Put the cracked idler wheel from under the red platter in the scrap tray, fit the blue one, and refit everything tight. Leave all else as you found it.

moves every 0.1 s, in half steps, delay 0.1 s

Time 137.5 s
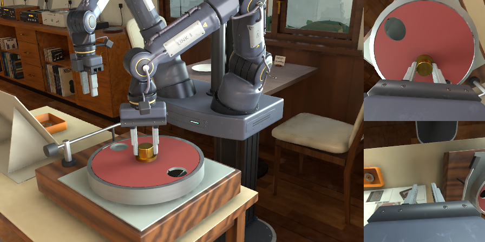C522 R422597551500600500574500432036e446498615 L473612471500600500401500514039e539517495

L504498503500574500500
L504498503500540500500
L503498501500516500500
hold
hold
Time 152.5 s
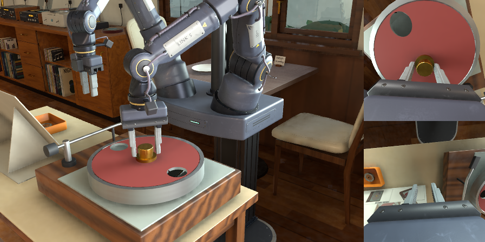C522 R422597551500600500574500432036e446498614 L473613471500600500410500457051e536515498

L503498501500388500500
L501498502500386500500
L501500502499390498500
L501500502500388500500
L501498502500388500500
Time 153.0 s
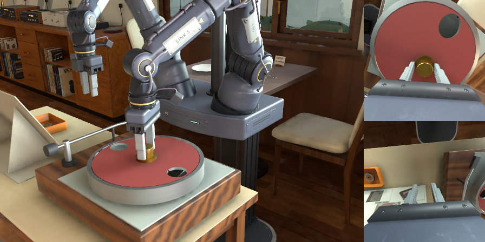C522 R422597551500600500574500432036e446498614 L473613471500600500491500400051e531512503

L501498502500386500500
L500498500500388500500
L501500502500388500500
L501498502500390500500
L501498502500390500500
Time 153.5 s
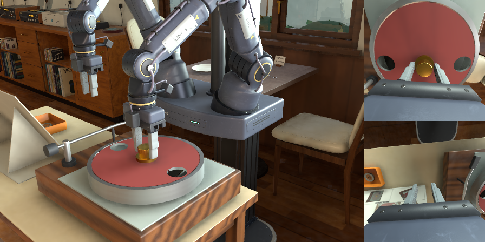C522 R422597551500600500574500432036e446498614 L473613471500600500582500442051e525510509

L503498501500390500500
L503498501500388500500
L501500502500388500500
L501500502500388500500
L501498502500390500500
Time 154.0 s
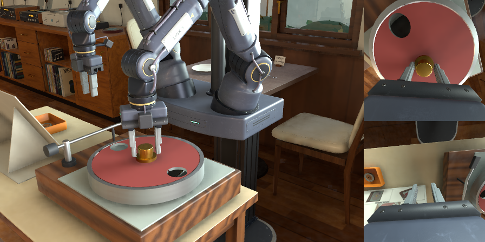C522 R422597551500600500574500432036e446498614 L473613471500600500591500541051e519509516

L503498501500388500500
L501498502500386500500
L501498502500386500500
L501498502500388500500
L503500501500394500478
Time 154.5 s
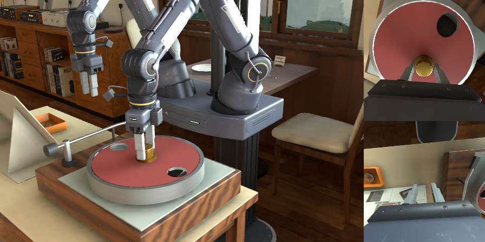C522 R422597551500600500574500432036e446498614 L473612471500600500510500600051e511509523

L503500501500428500500
L501498502500464500500
hold
L503498501499498498500
hold
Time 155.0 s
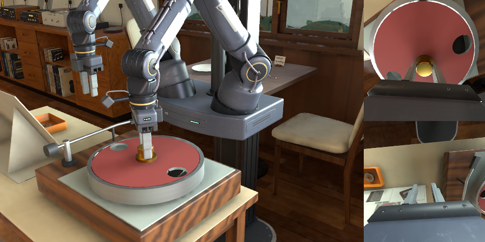C522 R422597551500600500574500432036e446498614 L473612471500600500475500597039e508510526

hold
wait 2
L501500502500546500500
L501500502500592500500
L501500502500612500500
L501500502501614502500
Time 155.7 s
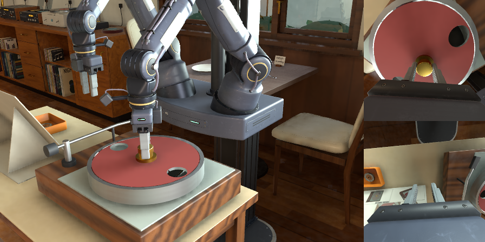C522 R422597551500600500574500432036e446498614 L473612471501600500517500598039e512509522

L502500504501612502500
L502500504501614502500
L502500504501612502500
L502500504501612502500
L502500504501614502500
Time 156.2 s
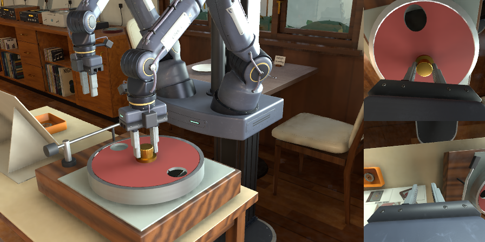C522 R422597551500600500574500432036e446498614 L473613471500600500594500534039e520509515

L502500504501610502500
L502500504501612502500
L502500504503612501500
L504500503503612501500
L504500503501614502500
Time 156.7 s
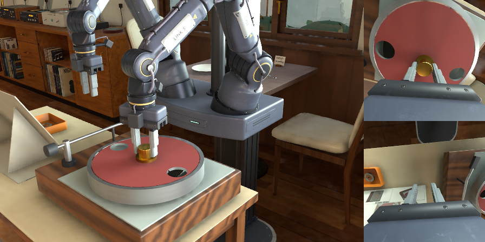C522 R422597551500600500574500432036e446498614 L473613471500600500577500437039e526510508

L504500503501614502500
L504500503502610499500
L504500503502610499500
L504500503502612499500
L504500503502610499500
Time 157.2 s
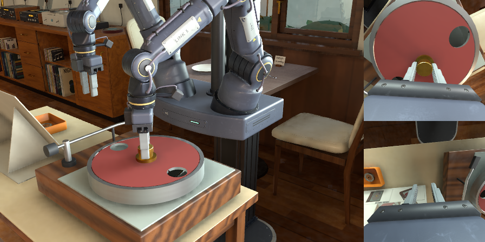C522 R422597551500600500574500432036e446498614 L473613471500600500484500401039e532512502

L504500503502612499500
L501498502500500500500
hold
hold
hold
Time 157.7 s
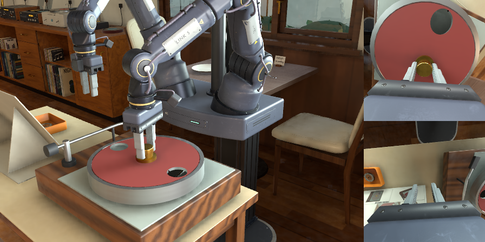C522 R422597551500600500574500432036e446498614 L473613471501600500455500411039e533513501

hold
L501498502499498503500
L499498503499514503500
L499498503498532501500
L501498502498538501500
L501500502500530500500
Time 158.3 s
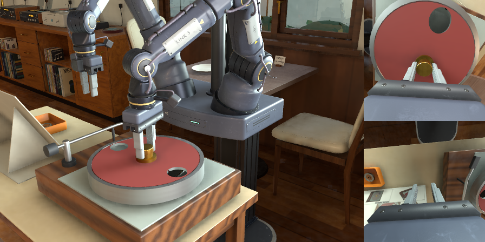C522 R422597551500600500574500432036e446498614 L473613471500600499445499417039e534513501

hold
L501500502500508500500
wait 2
L501500502500504500531
L501496502
L502478504
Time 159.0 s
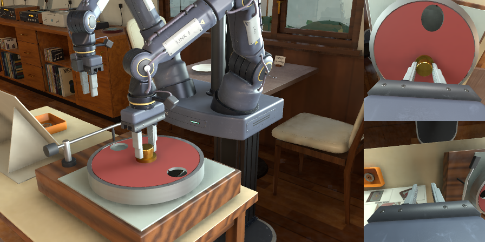C522 R422597551500600500574500432036e446498614 L473613471500600500438499422039e534514500

L507458505501498502540
L527452514501480502535
L549458523500460500500
L571474530500442500500
L582490535500434500500
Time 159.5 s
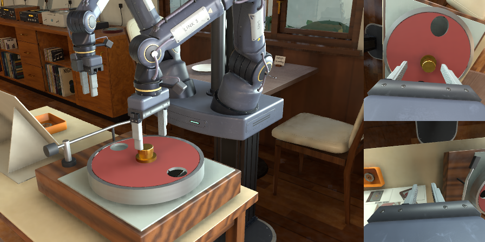C522 R422597551500600500574500432036e446498614 L480603474499600499454499411089e543506508

L588498539500430500500
L589498541502430499500
L589498541502428499500
L587496540502428499500
L581482538500428500500
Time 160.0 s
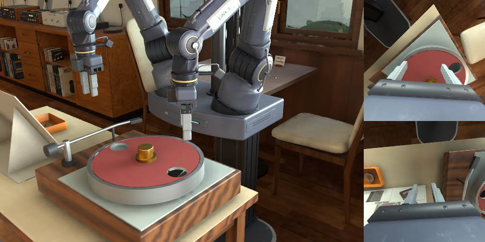C522 R422597551500600500574500432036e445498614 L504603484499600499519499402089e559498521

L573466535500428500500
L566446530502428499500
L554438524502434499500
L532454515500456500500
hold
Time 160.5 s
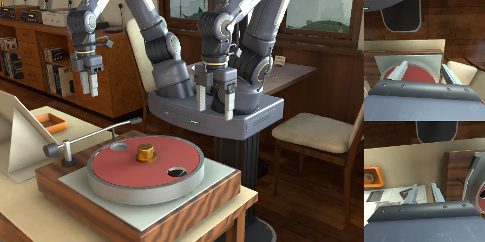C522 R422597551500600500574500432036e445498614 L521591491499600499573500432089e576496536

L501498502502498499500
hold
hold
L501498502
hold
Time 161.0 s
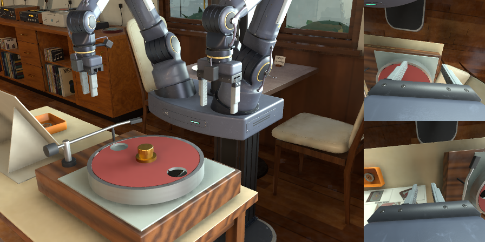C522 R422597551500600500574500432036e445498614 L521591492499600500575500434089e576496536

hold
hold
hold
hold
hold
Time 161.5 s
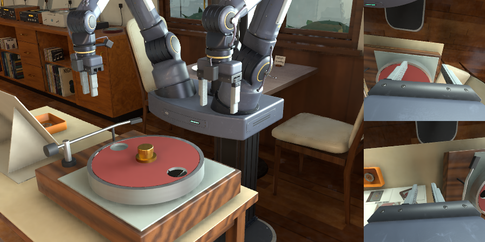C522 R422597551500600500574500432036e445498614 L521591492499600500575500434089e575496536

hold
hold
hold
hold
hold
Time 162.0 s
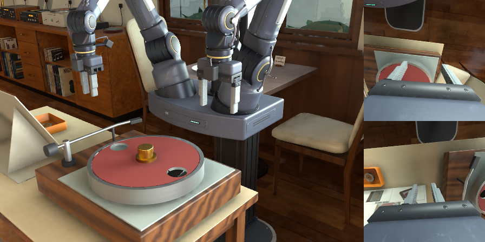C522 R422597551500600500574500432036e445498614 L521591492499600500575500434089e575496536

done
